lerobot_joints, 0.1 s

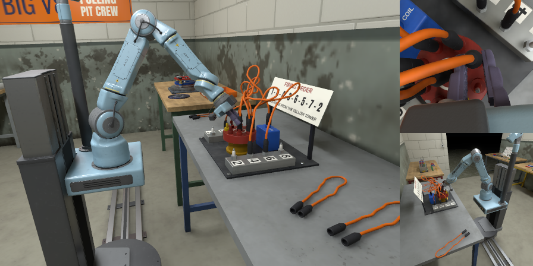R joints -22 25 -40 122 -105 7 129, 563 -157 1000, 54 -46 -71, -64 -77 1, 17. Torso joints 488. Base. Camera 196 -1083 1297, 21 92 -33, 97 -23 -3
{"j1.pos": -21.9, "j2.pos": 24.6, "j3.pos": -39.6, "j4.pos": 121.9, "j5.pos": -104.6, "j6.pos": 7.0, "j7.pos": 129.1, "grip.pos": 24, "t1.pos": 487.8, "forward.pos": 0.0, "left.pos": 0.0, "turn_left.pos": 0.0}

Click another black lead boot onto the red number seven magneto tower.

{"j1.pos": -16.3, "j2.pos": 24.4, "j3.pos": -32.6, "j4.pos": 122.6, "j5.pos": -114.5, "j6.pos": 10.5, "j7.pos": 137.1, "grip.pos": 0, "t1.pos": 487.9, "forward.pos": 0.0, "left.pos": -0.1, "turn_left.pos": 0.0}
